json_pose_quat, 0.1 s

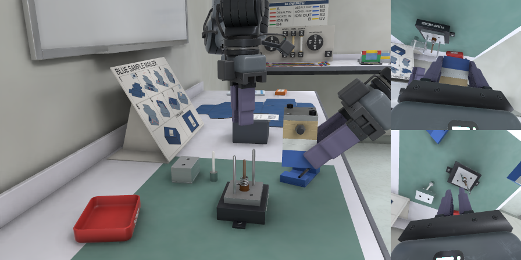R 445 -120 179, 0 0 -100, 76 65 0, 18. L 562 18 162, 6 -74 -66, 100 8 0, 60. Camera 1101 21 340, -90 -33 -27, -34 94 -4
{"right": {"position": [0.445, -0.120, 0.179], "rotation": [0.002, -0.417, -0.909, 0.000], "gripper": 0.018}, "left": {"position": [0.562, 0.018, 0.162], "rotation": [0.301, 0.617, 0.672, -0.277], "gripper": 0.060}}

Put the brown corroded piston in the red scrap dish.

{"right": {"position": [0.476, -0.109, 0.159], "rotation": [0.000, -0.417, -0.909, -0.001]}, "left": {"position": [0.565, 0.022, 0.162], "gripper": 0.050}}
